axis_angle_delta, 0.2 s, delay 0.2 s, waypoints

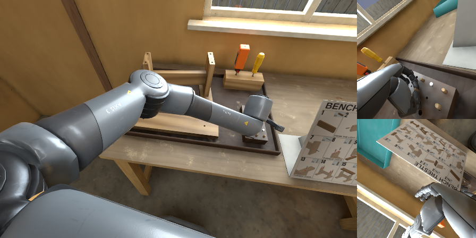R 629 -441 1248, 100 3 1, 1 1 -100, 91, tips 17 -7 123, 28 100 125, 6 101 124, -17 100 121. L 606 -175 881, 1 1 -100, -93 37 -1, 0, tips 17 -36 107, 25 -54 108, 6 -44 66, -13 -41 58. Base. Camera 121 21 1465, 57 17 -80, 29 -96 0

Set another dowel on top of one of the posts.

right position: 0.0 0.0 0.0; rotation: -0.12 0.05 0.99 0.6; gripper: 9.1; thumb: 0.0 -0.1 0.0; index: 0.0 0.1 0.0; middle: 0.0 0.1 0.0; ring: 0.0 0.0 0.0
left position: 0.0 0.0 0.6; thumb: 0.1 -0.5 -0.2; index: 0.0 0.5 -0.3; middle: 0.0 0.0 -0.1; ring: 0.0 0.0 -0.1
base: 0.0 0.0 0.0
